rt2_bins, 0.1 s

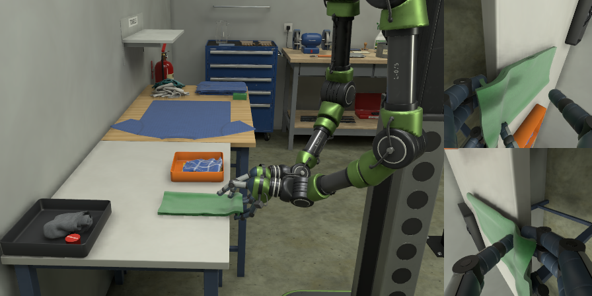R 421 -46 11, 81 19 -56, -57 1 -82, 6, tips 0 -10 146, 12 13 147, -12 13 147. L 435 45 37, 80 -20 -56, 58 0 82, 79, tips 0 49 145, 12 -48 147, -12 -48 147. Base. Camera 461 1200 686, 0 -93 -37, -100 -1 1

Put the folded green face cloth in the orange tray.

0 128 128 128 128 128 128 255 128 130 128 128 127 128 128 126 128 128 128 128 128 128 128 94 128 128 128 128 128 128 128 128 128 128 128 128
